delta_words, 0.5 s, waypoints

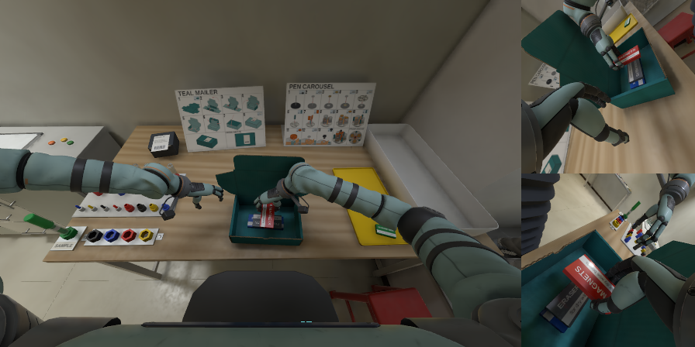R 27 573 289, 0 100 -1, -100 0 3, 42, tips 14 12 105, 17 67 106, 3 66 105. L -172 525 290, 0 100 3, -89 1 -45, 60, tips 13 -3 105, 18 -75 105, 3 -76 106. Base. Head 0 49. Camera 665, 0 78 62, 100 0 0

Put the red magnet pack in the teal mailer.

R left 5 down 47 tipaway 0 close 15t500517498i500489499m500493499 L right 1 near 1 close 1t500500500i499500500 B500500500
